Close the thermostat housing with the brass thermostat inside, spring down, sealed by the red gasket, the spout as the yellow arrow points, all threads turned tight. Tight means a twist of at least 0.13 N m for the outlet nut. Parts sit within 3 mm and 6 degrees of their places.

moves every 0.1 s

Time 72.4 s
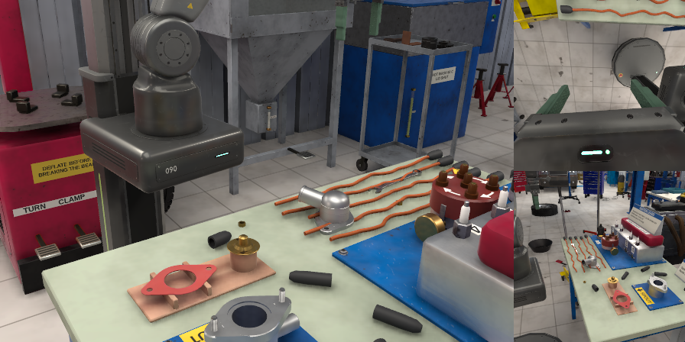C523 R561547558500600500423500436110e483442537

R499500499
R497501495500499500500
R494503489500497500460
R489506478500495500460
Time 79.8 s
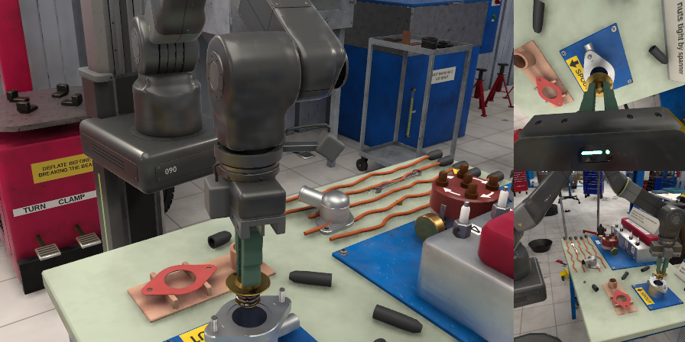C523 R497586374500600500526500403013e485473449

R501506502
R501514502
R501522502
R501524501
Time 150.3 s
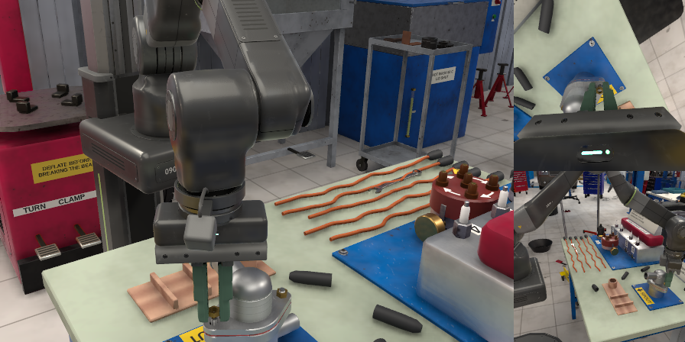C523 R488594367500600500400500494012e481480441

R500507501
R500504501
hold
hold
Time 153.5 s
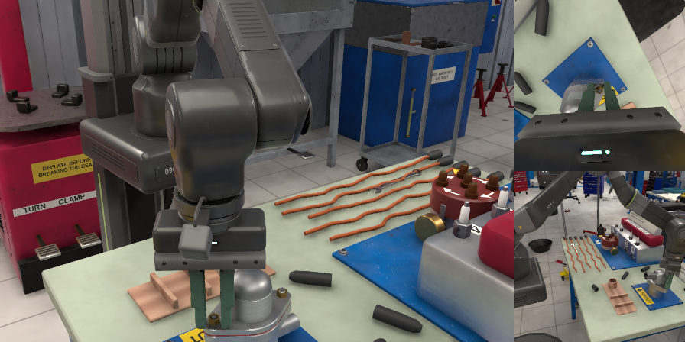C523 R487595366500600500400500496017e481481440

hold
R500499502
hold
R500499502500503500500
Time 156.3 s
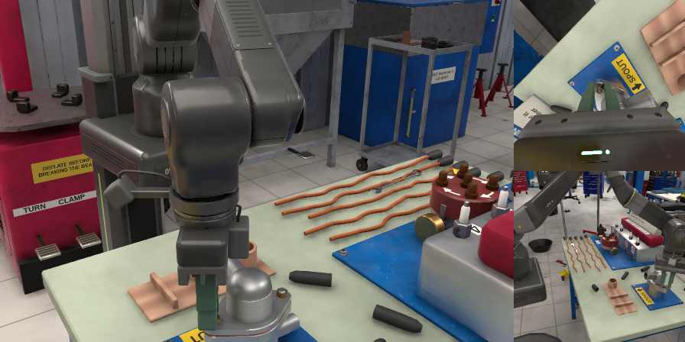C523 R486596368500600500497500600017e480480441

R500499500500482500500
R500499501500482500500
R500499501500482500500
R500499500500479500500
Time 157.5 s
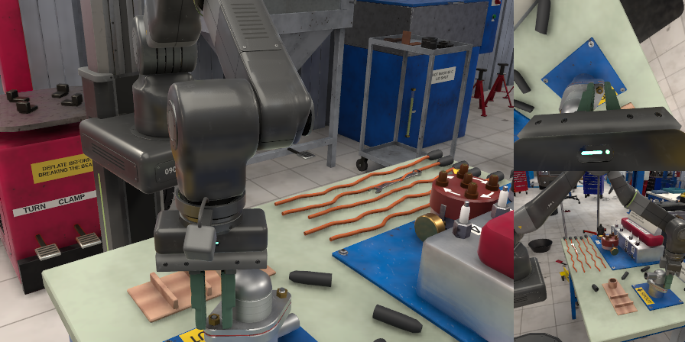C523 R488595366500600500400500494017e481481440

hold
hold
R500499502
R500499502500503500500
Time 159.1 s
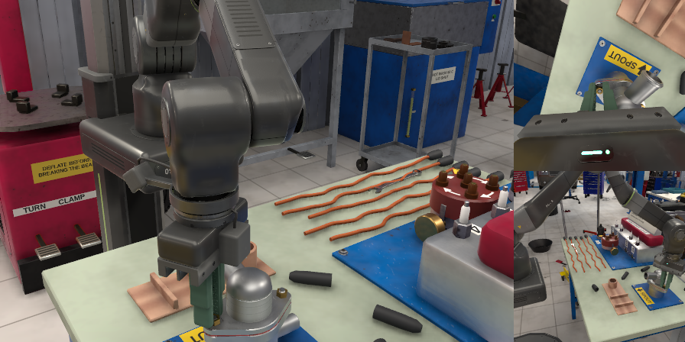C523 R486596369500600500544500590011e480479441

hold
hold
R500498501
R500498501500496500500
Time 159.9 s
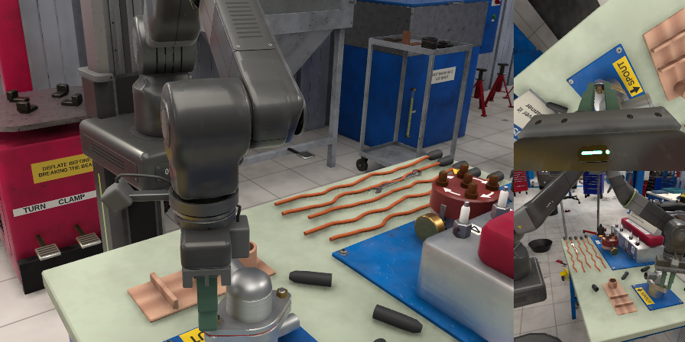C523 R486596368500600500481500598016e480480441

R501499499500445500500
R502499499500445500500
R503499499500445500500
R503499499500445499500
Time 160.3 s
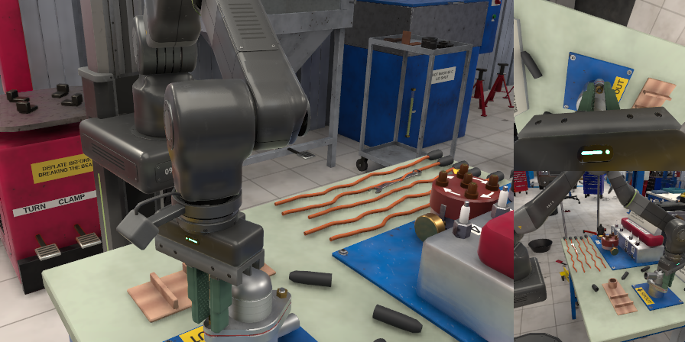C523 R487596367500600500414500551016e481481440

R503499500500445499500
R502499501500449500484
R502499502500468500500
hold
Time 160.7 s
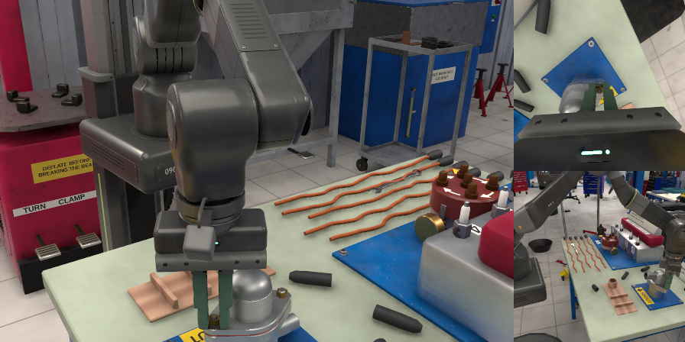C523 R488596367500600500400500494012e481481440

R500500501
hold
hold
R499500501499523500500
R497500502499546500500
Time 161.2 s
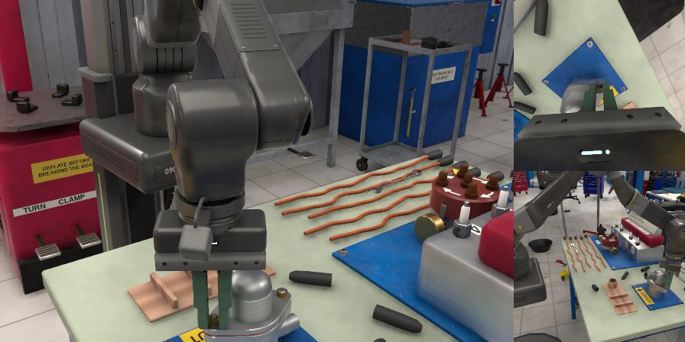C523 R487596367500600500400500508011e481481440

R497500502500554500500
R497500503500555500500
R497500503500556500500
R498500504500555500500
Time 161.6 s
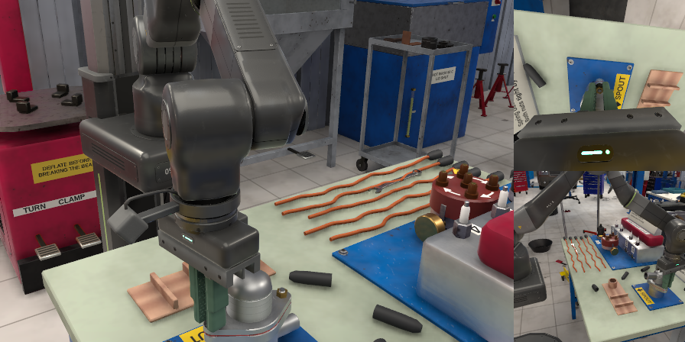C523 R486596367500600500439500579011e480480440

R498500504500555501500
R499500504500555501500
R500500505500555501500
R500500504500551500510
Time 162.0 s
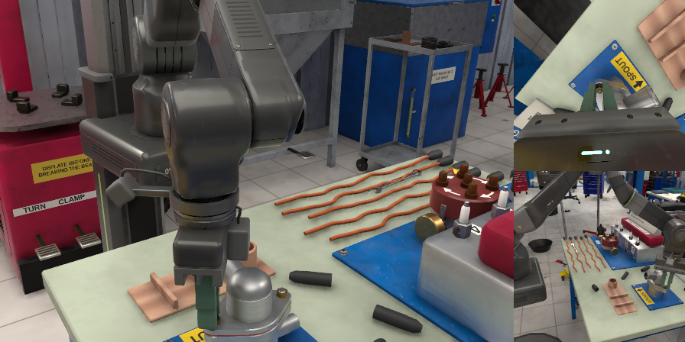C523 R486596368500600500518500598011e480480441

R500500503500532500505
hold
hold
hold
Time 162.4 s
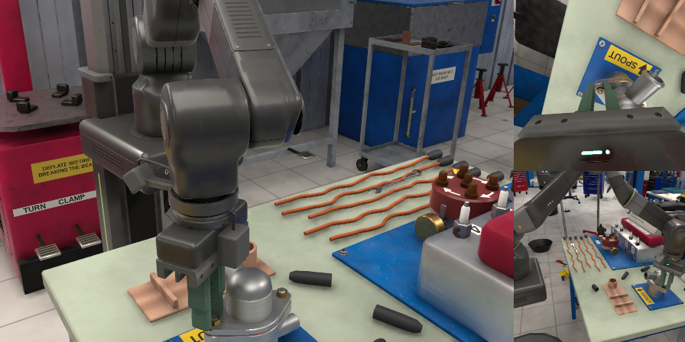C523 R486596369500600500545500589016e480480441

hold
R500498501500496500500
R500498500500477500500
R499499499500456500500
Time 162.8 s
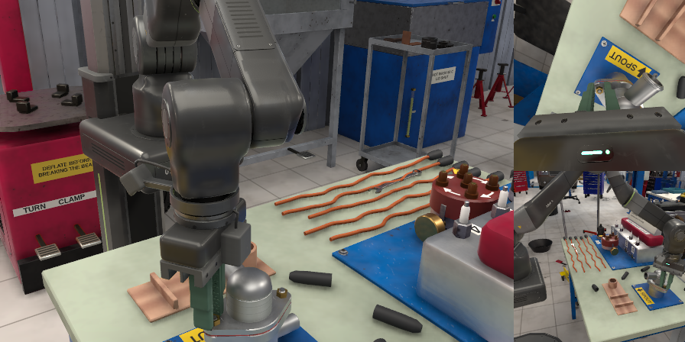C523 R486596369500600500531500595016e480480441

R500499499500447500500
R500499498500445500500
R501499498500445500500
R502499499500445500500
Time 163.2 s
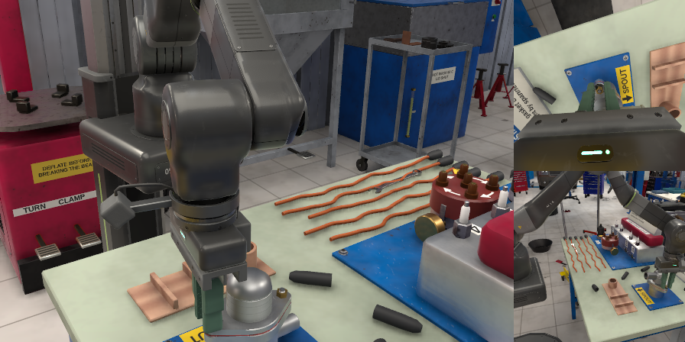C523 R486596367500600500452500587016e480480440

R502499499500445499500
R502499499500448499500
R502499500500461500500
R502499501499474500500
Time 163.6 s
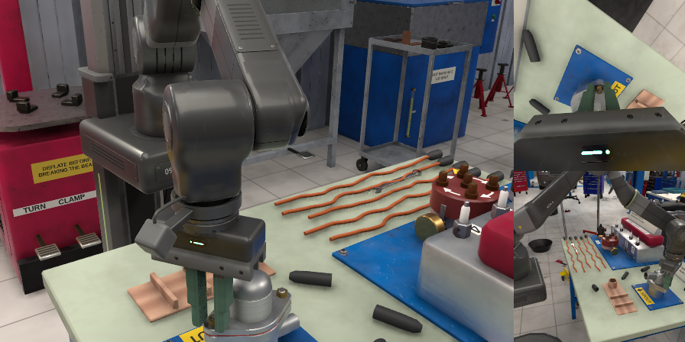C523 R487596366500600500405500532016e481481440

R501499502499480500500
R501499502500482500500
R501499501500482500500
R501499501500483500484
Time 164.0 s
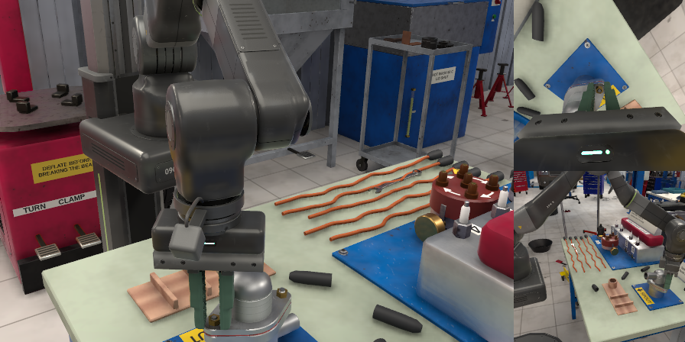C523 R487596367500600500400500503016e481481440

R501499501500490500500
hold
hold
hold
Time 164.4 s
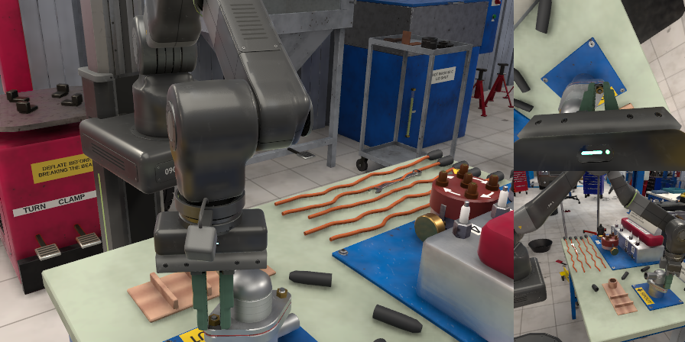C523 R488596366500600500400500494012e481481440

hold
R500499502500504500500
R499499502500523500500
R497499502500544500500
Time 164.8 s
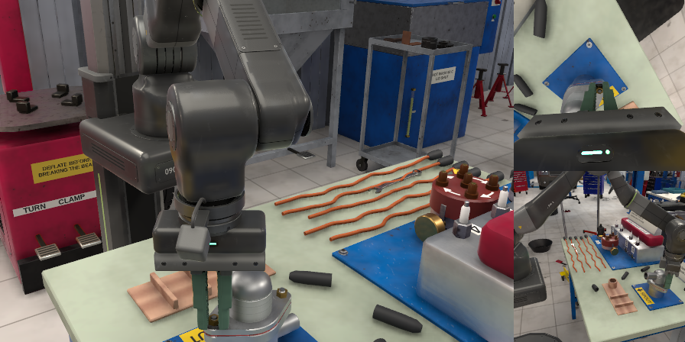C523 R487596366500600500400500509011e481481440

R497499503500553500500
R497499503500555500500
R498499504500555500500
R498499504500555500500
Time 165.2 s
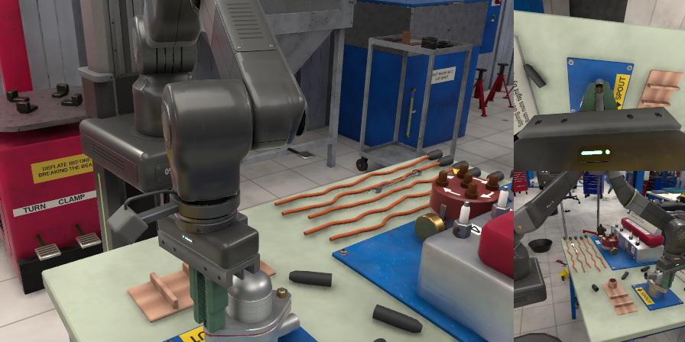C523 R486596367500600500439500579011e480480440

R499499504500555500500
R499500505500555500500
R500500505500555500500
R500500504500551501510
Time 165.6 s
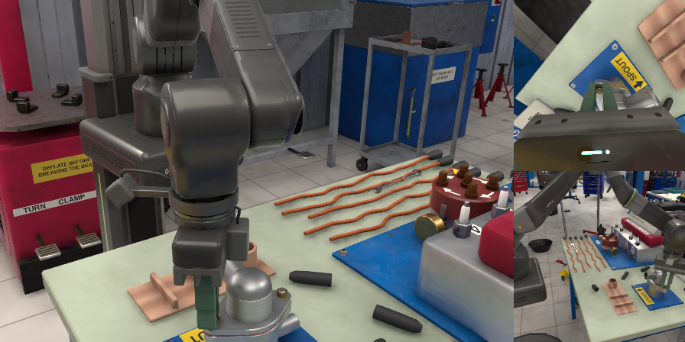C523 R486596368500600500518500598011e480480441

R500499503500531501505
R500499502500511500500
hold
hold
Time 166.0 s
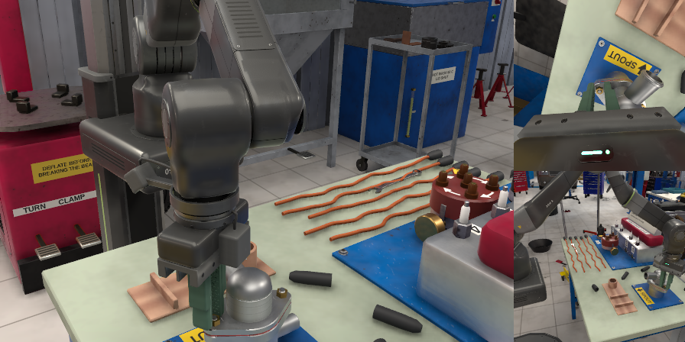C523 R486596369500600500545500589016e480479441

hold
R500499501500496500500
R500499500500476500500
R500499499500456500500
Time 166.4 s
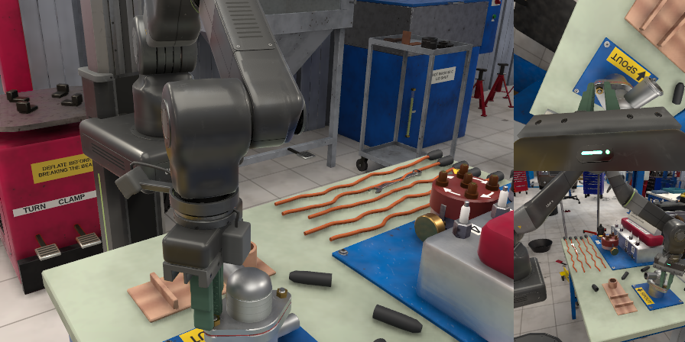C523 R486596369500600500531500595016e480480441

R500499498500447500500
R500499498500445500500
R501499499500445500500
R502499499500445500500
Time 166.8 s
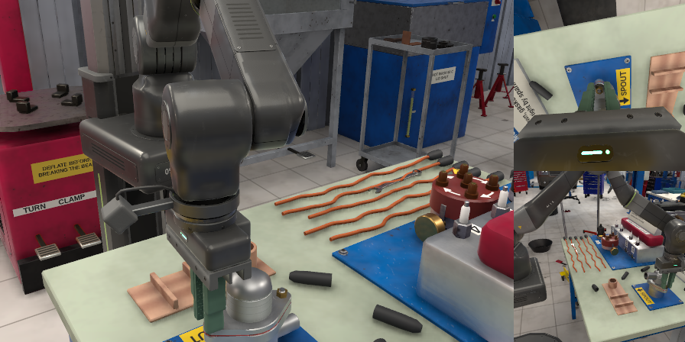C523 R486596367500600500451500587016e480480440

R502499499500445500500
R502499499500445500500
R503499500500445499500
R503499501500449499484
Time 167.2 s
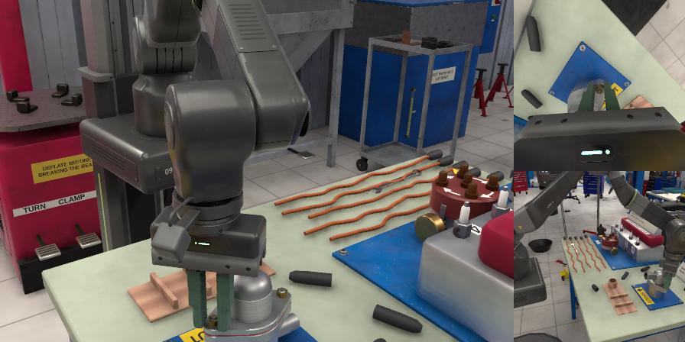C523 R487596366501600500401501513016e481481440

R502500501500468500500
hold
R500499502
hold
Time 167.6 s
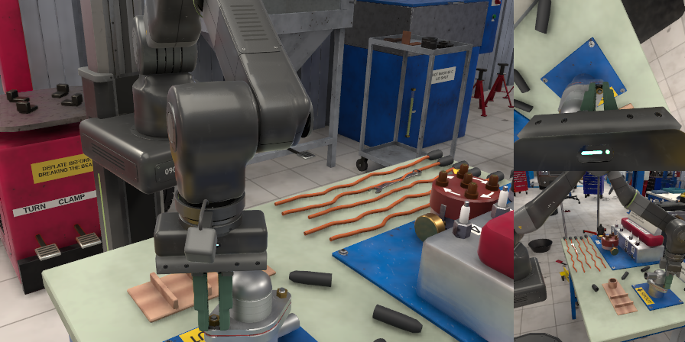C523 R488596366500600500400500494011e481481440

hold
R500499502500504500500
R499499502500523500500
R497499502500544500500
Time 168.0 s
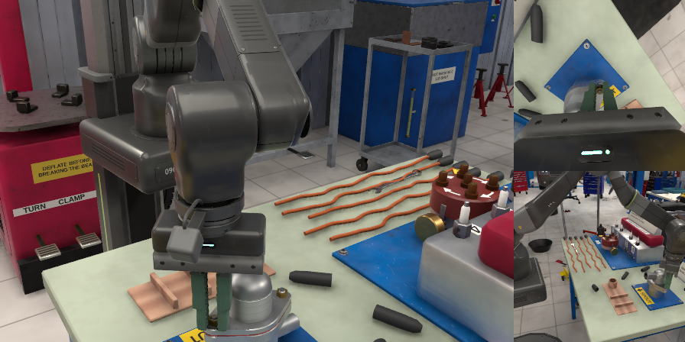C523 R487596366500600500402500518011e481481440

R497499503500553500500
R497499503500555500500
R498499504500555500500
R498499504500555500500
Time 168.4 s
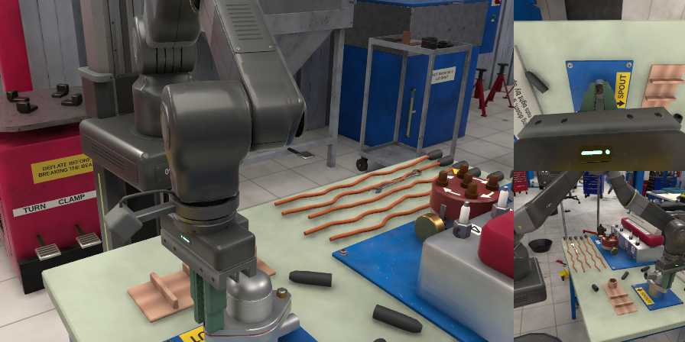C523 R486596367500600500447500585011e480481440

R499499505500555501500
R499499505500555501500
R500499505500555500500
R501499504500551500510
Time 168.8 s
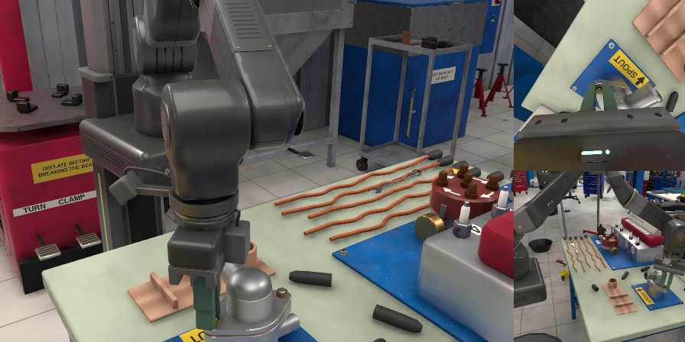C523 R486596368500600500518500598011e480480441

R501499503500532500506
hold
hold
hold
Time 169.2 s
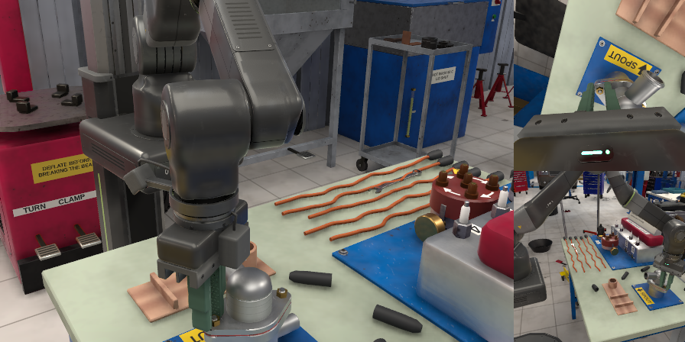C523 R486596369500600500545500589017e480480441

hold
R500498501500496500500
R500498500500477500500
R499499499499456500500
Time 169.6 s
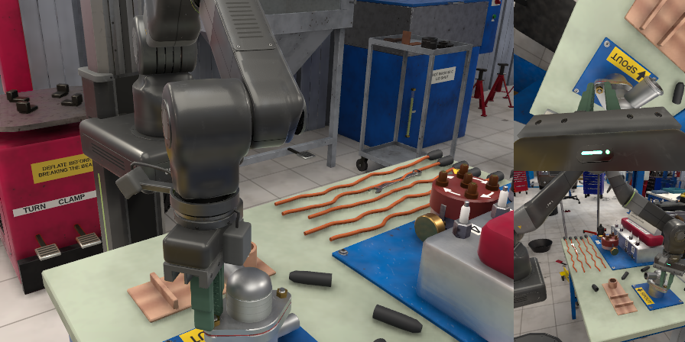C523 R486596368500600500522500598017e480480441

R499500499499447500500
R500499499500446500500
R502499498500445500500
R502499498500445500500
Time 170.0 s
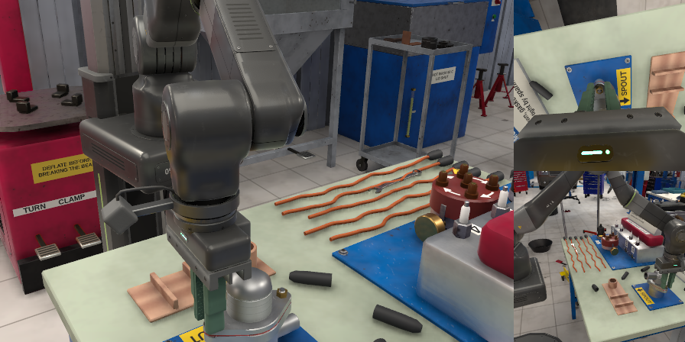C523 R486596367500600500443500582017e480480441

R502499499500445500500
R502499500500445500500
R503499500500445500500
R503499501500449500483
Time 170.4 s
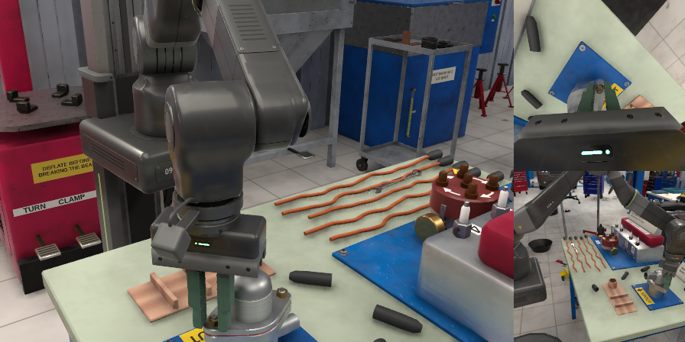C523 R487596366500600500401500513017e481481440

R502499501500468500500
hold
hold
R500499502500500500500
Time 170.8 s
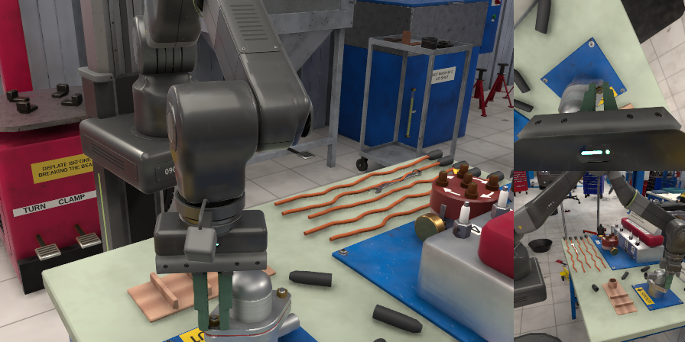C523 R488596366500600500400500494011e481481440

hold
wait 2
R499499502500523500500
R497499502500547500500
R497499503500555500500
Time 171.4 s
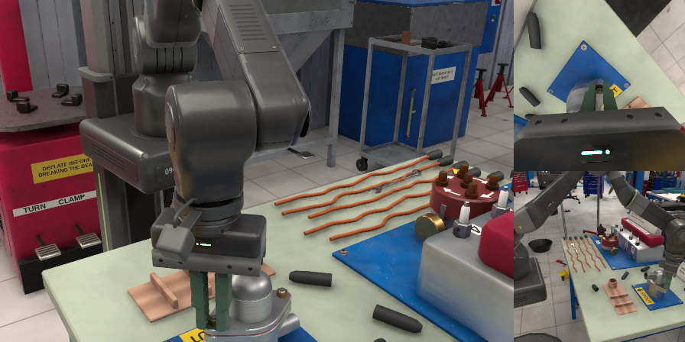C523 R487596366500600500404500528011e481481440

R497499503500555500500
R498499504500555500500
R498499504500555501500
R499499505500555501500
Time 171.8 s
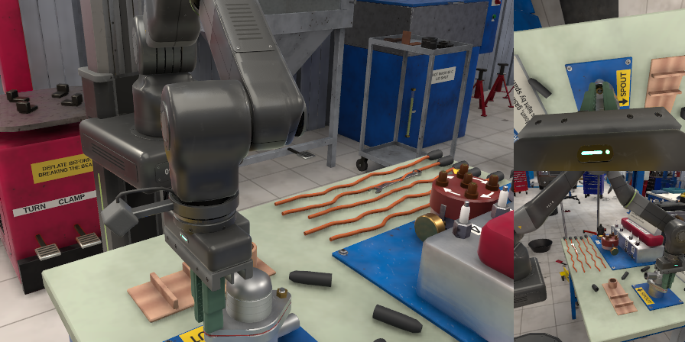C523 R486596367500600500457500590011e480480440

R499499505500555500500
R500499505500555500500
R501499504500551500510
R501499503500532501506
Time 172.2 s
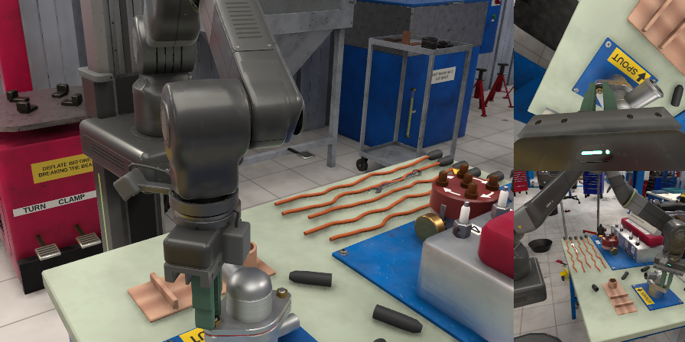C523 R486596369500600500536500593011e480480441

hold
R500499502500501500500
hold
hold
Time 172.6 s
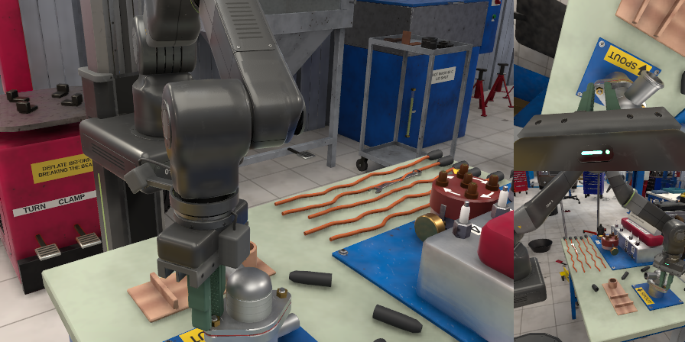C523 R486596369500600500545500589017e480480441

R501499501500496500500
R500499500500477500500
R500499499500458500500
R500499499500462500500
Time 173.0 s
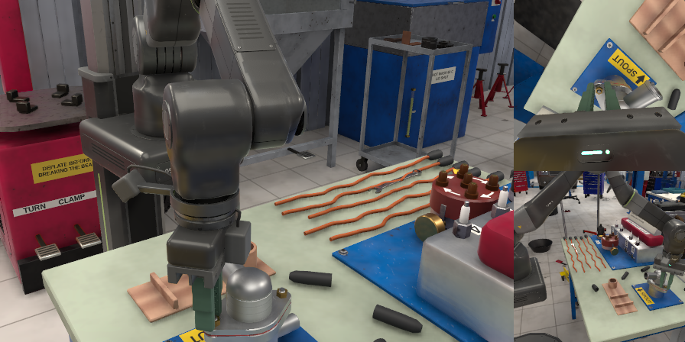C523 R486596368500600500513500599017e480480441

R500499499500475500500
R500499500500481500500
R500499501500482500500
R500499501500482500500
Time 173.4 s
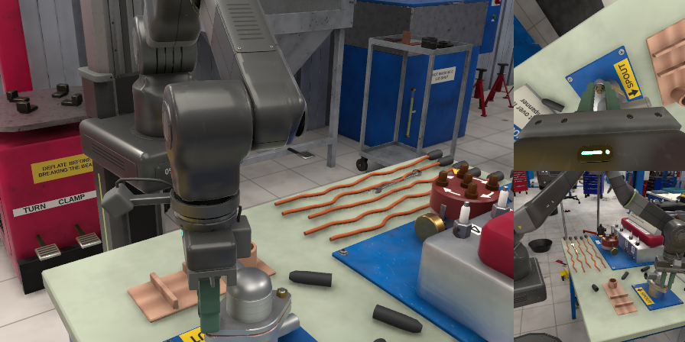C523 R486596368500600500479500598017e480480441

R500499500500479500500
R501499499500467500500
R501499499500453499500
R502499499500446499500
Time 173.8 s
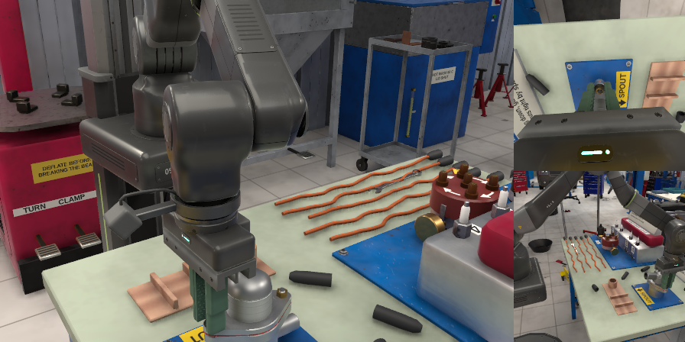C523 R486596367500600500434500575017e480481440

R502499500500445500500
R503499500500445500500
R503499501500449500483
R502499501500468500500
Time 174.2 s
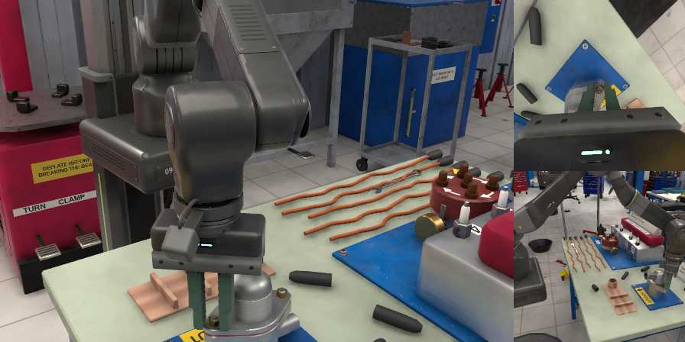C523 R487596366500600500400500504017e481481440

hold
hold
hold
hold
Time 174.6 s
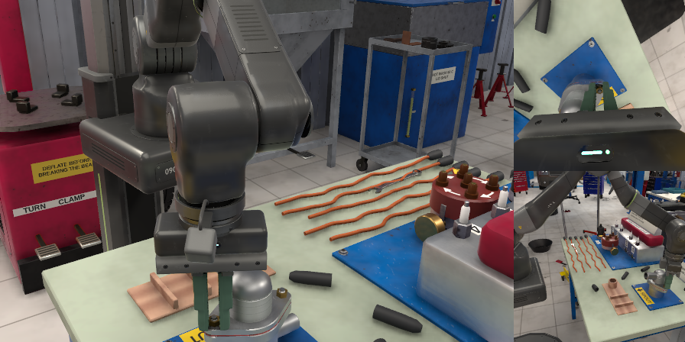C523 R488596366500600500400500494011e481481440

R500500502499504500500
R499500502499523500500
R498500502500544500500
R497500503500553500500
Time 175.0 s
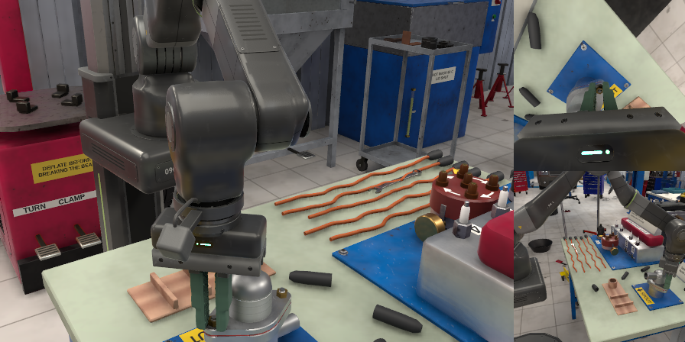C523 R487596366500600500404500528011e481481440

R497500503500555500500
R498500504500555500500
R498500504500555500500
R499500504500555500500
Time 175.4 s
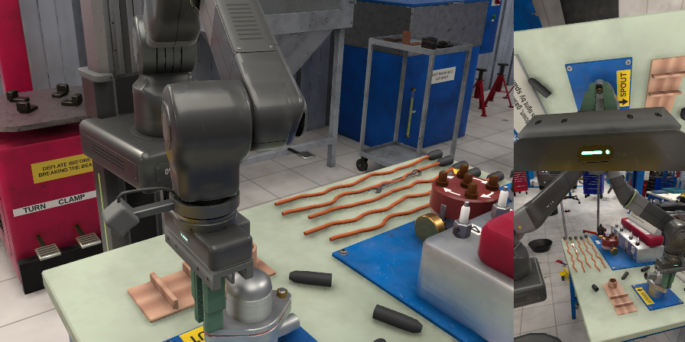C523 R486596367500600500456500590011e480480440

R499500505500553500500
R500500504500540500500
R500500503500526500500
R500500503500520500500
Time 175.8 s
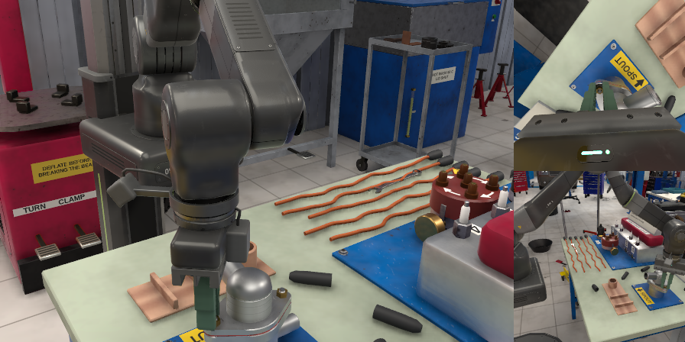C523 R486596368500600500516500599011e480480441

R500500503500518500500
R500500503500518500500
R500500503500517500510
R500500502500511500506
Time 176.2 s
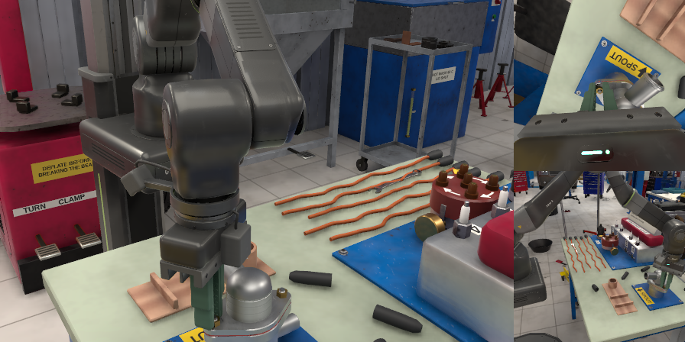C523 R486596369500600500542500591011e480479441

hold
hold
hold
hold
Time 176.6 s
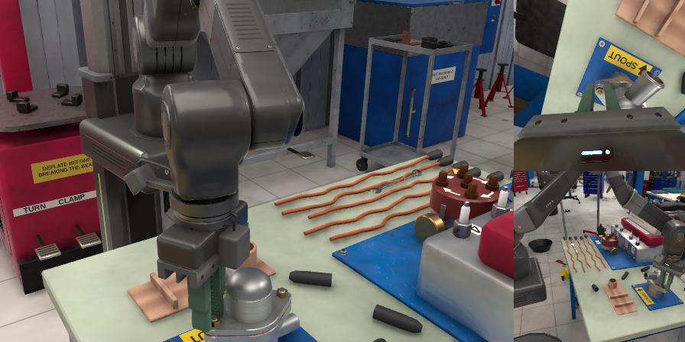C523 R486596369500600500545500589017e480480441

R501498501500498500500
R501498501500492500500
R500498500500485500500
R500499500500482500500
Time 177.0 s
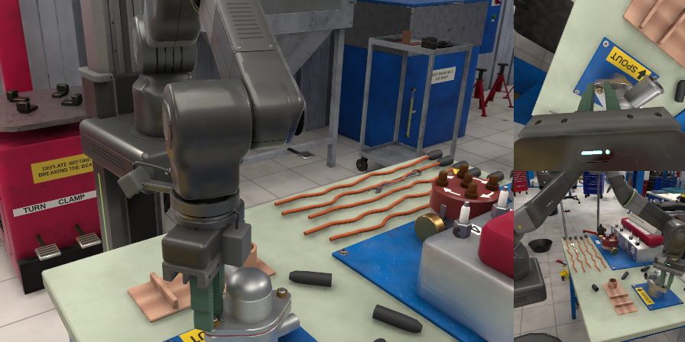C523 R486596368500600500531500595017e480480441

R500499500500482500500
R500499501500482500500
R499499501500479500500
R500499500500467500500
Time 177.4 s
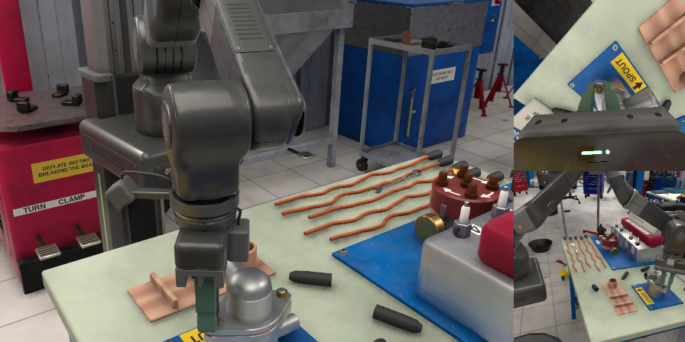C523 R486596368500600500498500600017e480480441

R500499498500456500500
R501499499500462500500
R500499500500474500500
R501499501500480500500
